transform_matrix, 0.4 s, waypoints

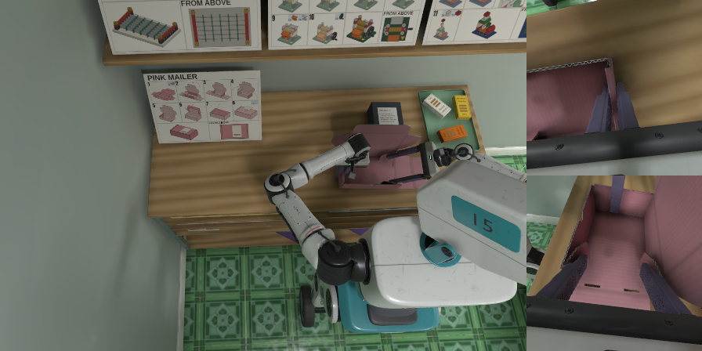R 447 -85 843, 3 79 -62, 100 -4 0, 93. L 441 112 826, 0 4 -100, 4 100 4, 9. Base. Camera -82 432 2203, 36 -1 -93, -3 -100 0
right matrix: 0.022 0.999 0.031 0.447 0.618 -0.038 0.785 -0.085 0.786 0.002 -0.619 0.843; gripper: 0.093
left matrix: -0.999 0.039 0.001 0.441 0.039 0.999 0.038 0.112 0.001 0.038 -0.999 0.826; gripper: 0.009
base: 0.000 0.000 0.000

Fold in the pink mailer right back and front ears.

right matrix: 0.023 0.999 0.032 0.447 0.615 -0.039 0.788 -0.102 0.788 0.002 -0.615 0.884; gripper: 0.040
left matrix: -1.000 0.031 0.001 0.440 0.031 0.996 0.087 0.114 0.001 0.087 -0.996 0.822; gripper: 0.006
